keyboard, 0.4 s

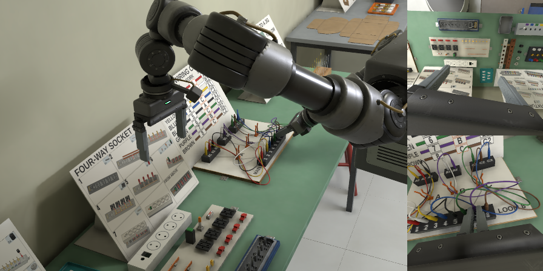R 235 944 1668, -69 63 35, 45 1 89, 8. L -115 568 982, 0 100 0, -62 0 -78, 110. Base. Camera 998, -2 49 87, 100 5 0

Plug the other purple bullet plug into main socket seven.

R> a1 r10 i1 j1 z15
